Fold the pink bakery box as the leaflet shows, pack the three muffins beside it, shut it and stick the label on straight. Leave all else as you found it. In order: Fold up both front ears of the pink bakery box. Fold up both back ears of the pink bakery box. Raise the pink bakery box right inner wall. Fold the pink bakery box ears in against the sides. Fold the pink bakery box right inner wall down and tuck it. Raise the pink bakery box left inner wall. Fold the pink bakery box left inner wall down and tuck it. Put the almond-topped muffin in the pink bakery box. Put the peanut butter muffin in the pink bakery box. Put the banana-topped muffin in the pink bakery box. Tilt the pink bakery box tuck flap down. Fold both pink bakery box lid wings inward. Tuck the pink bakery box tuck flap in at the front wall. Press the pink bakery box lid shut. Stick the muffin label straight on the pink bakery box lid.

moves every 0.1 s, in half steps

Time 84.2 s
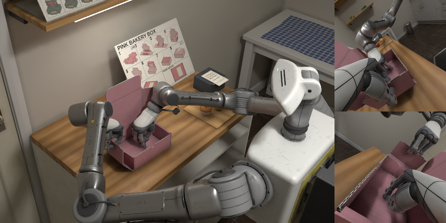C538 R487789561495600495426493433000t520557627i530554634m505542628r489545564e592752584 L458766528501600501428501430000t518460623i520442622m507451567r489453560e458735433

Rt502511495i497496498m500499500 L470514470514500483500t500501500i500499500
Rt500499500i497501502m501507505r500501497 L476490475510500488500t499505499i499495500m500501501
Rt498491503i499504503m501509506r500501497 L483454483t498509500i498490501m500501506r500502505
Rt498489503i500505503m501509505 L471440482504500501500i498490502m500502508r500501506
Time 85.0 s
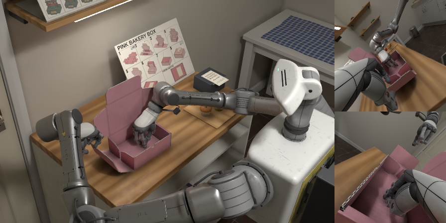C538 R487789560495600495426493433000t518546629i527555636m506551634r489545563e593752584 L439757514502598519429515431012t516469622i518429623m507453579r489456570e457733418

L440542446516496508500m500500502r500501502
L459538459512498507500
Rr500500501 L482518481
Ri502506502 L497504497502500501500
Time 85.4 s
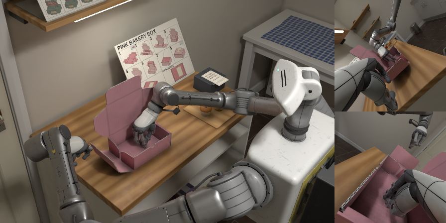C538 R487789560495600495426493433000t518544630i527555636m506552634r489545565e593752584 L431763507498596527429518432012t516469622i518429623m507453580r489457571e459737409

Rt503513495i500500499m500494496
Rt505526487i498492495m499488492r500500499
Rt507531483i497487493m498485490r500500498 Lt500501501i500499502m500500501
Rt506526484i496488494r500501497 Lt498507507i499490509m499499511
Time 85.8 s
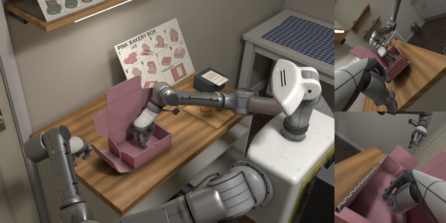C538 R487789560495600495426493433000t520557626i530554634m505541627r489545564e592752584 L431763507498596527429518432013t516470623i518428625m507453581r489457571e459737409

Rt505521486i495490496m499494496r500501497 Lt495521512i501476512m498485537
Rt504518487i495491496m500498499 Lt494534510i504466509m499461550
Ri495491497r500501498 Lt495531504i506472502m500439540
Li506488500m502455519
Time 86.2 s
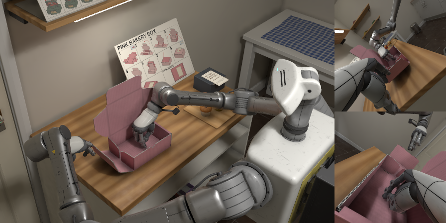C538 R487789561495600495426493433000t521558625i530555634m505540626r489546561e592752584 L431763507498596527429518432090t510504635i522391636m506406635r489457571e459737409

Rt504517488i496491497 Lt499509498i504495499m501473503
Lm501489500
Lm500493499
Rt503511493i496494499m500501502r500501498 L511518509t500499501i501500500m500499500e502506501
